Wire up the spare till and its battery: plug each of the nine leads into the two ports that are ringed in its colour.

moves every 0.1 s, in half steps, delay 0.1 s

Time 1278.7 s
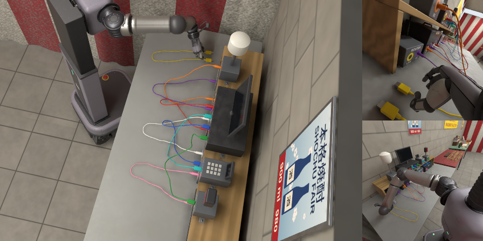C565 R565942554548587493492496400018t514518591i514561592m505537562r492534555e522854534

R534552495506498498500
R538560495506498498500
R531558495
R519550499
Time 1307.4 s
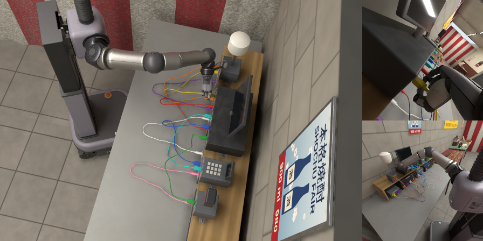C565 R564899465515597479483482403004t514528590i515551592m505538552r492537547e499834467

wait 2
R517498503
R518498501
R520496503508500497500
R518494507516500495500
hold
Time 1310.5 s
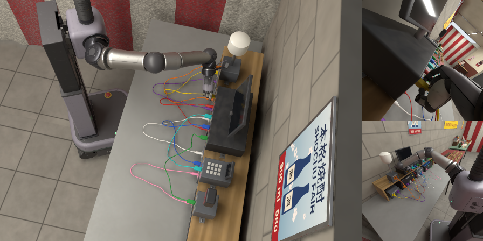C565 R566899464515596478483481403002t511530588i515553592m505538552r492537547e500835468

R511494502490498503500
R511496505503498500500
R512498506512500496500
R513498508514500495500
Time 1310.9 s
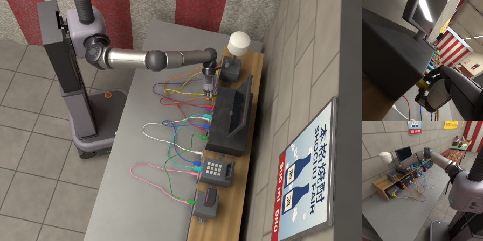C565 R566899464514595474484476404002t511530588i515553593m505538552r492537547e501835471

hold
hold
R512496506503498500500
hold
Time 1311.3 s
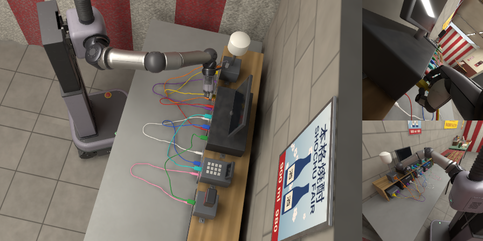C565 R566899464515596478482481403002t511531588i515553593m505538552r492537547e500835469

hold
hold
R504498505
R497498502
R495498504
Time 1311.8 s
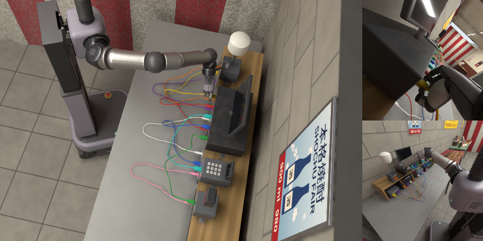C565 R566899464515597479483481403002t512530588i515553593m505538552r492537547e500835469

R497496502
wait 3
Rt502512493i503483490
Rt499500500i500499500
Rt500499500i500501500
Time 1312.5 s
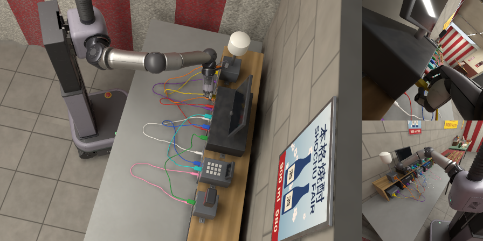C565 R566899464515597479483481403003t513530589i516552593m505538552r492537547e499834468

R500498503t500498500i498503500
Rt500497500i499503499
Rt500492501i499506499m500499502r500499502
Rt500491501i499507498m500499506r500498505
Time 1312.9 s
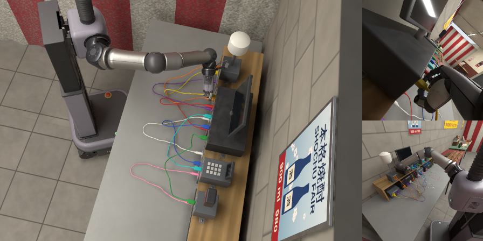C565 R566899464515597479483482403007t512527589i514556593m505538552r492537547e499834468

Rt501493501i500504499m500499507r500497505
Rm500499506r500498506
Ri500499500m500500505
R492490503r500500503
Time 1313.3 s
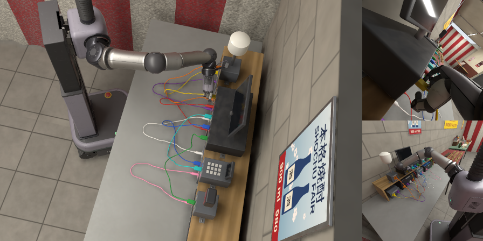C565 R566899464515597479483482403018t513519590i514561592m505536559r492534552e499834467

R485474503
R470458507502500489500r500500501
R455448510510500473500
R445450513515500459500
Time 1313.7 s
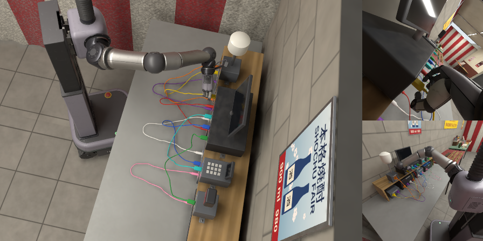C565 R564896465518596480483482403018t513518590i514561592m505536562r492534555e496830464

R445458513517500455500
R457470512515500462500
R473482510
hold
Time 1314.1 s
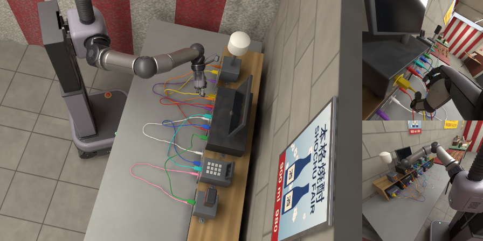C565 R557890467537592486481493402018t513518590i514561592m505536562r492534555e489826455

hold
hold
hold
R479488515t500496501i499504500
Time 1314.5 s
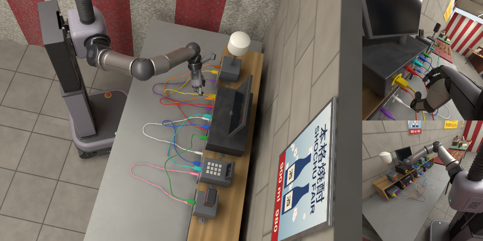C565 R556889468541590488481496402018t513518590i514561592m505536562r492534555e487825453

R459476532
R438466558t498492501i499507500
R425460580
R420466601t499496500
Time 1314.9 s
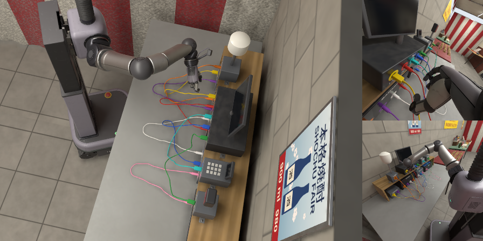C565 R550885473541590488481496402026t512513591i513566592m505536562r492534555e486824453

R420472618e503454565
R424478627t501500500e508454583
R428482629e510456592
R436486613e503460589
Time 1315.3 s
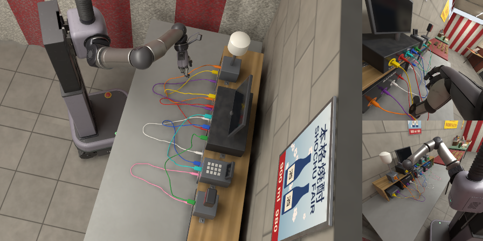C565 R539881491541590488481496402029t512511591i513568592m505536562r492534555e486817461

R448490592500500500500e496464580
R466492559e493474555
Re495484531
hold
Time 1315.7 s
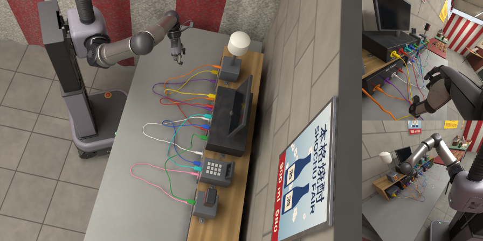C565 R532880504542590488481496402029t513511591i513568592m505536562r492534555e486811474

hold
hold
hold
hold
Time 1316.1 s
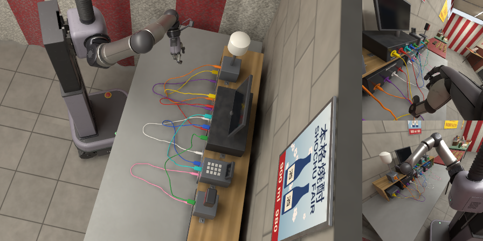C565 R531879505541590488480496402029t513511591i513568592m505536562r492534555e486810476

hold
hold
hold
hold
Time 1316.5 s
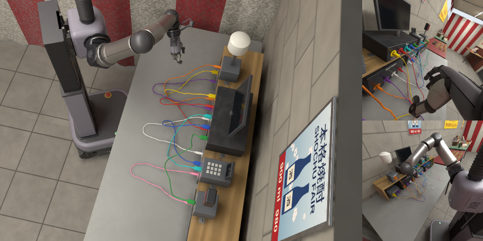C565 R531879505541590488481496402029t513511591i513568592m505536562r492534555e486810475

hold
hold
hold
hold
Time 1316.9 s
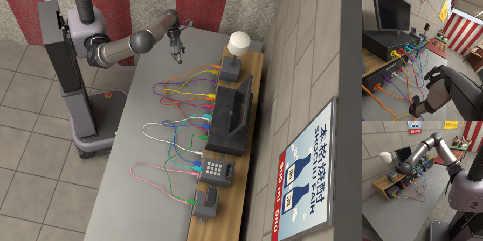C565 R531879505541590488481496402029t513511591i513568592m505536562r492534555e486810475

done
